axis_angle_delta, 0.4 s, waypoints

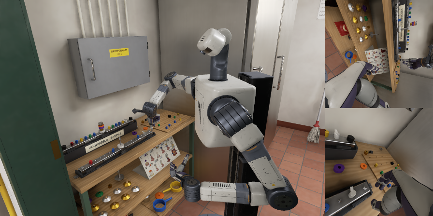R 351 -422 82, -2 -12 -99, -16 -98 12, 32, tips 15 23 124, 24 71 125, 6 71 125, -10 40 66, -21 39 60. L 215 -46 53, -29 -92 26, -64 38 66, 96, tips 15 12 123, 21 -106 124, 4 -106 125, -13 -107 122, -28 -104 102. Base. Camera 330 808 662, -4 -94 -34, -100 6 -4

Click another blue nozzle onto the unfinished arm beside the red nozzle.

right position: -6.7 -6.3 -1.7; rotation: -0.01 0.00 -1.00 26.2; gripper: 3.2; thumb: 0.0 0.0 0.0; index: 0.0 0.0 0.0; middle: 0.0 0.0 0.0; little: 0.0 0.0 0.0
left position: 0.0 0.0 0.0
base: 0.0 0.0 0.0
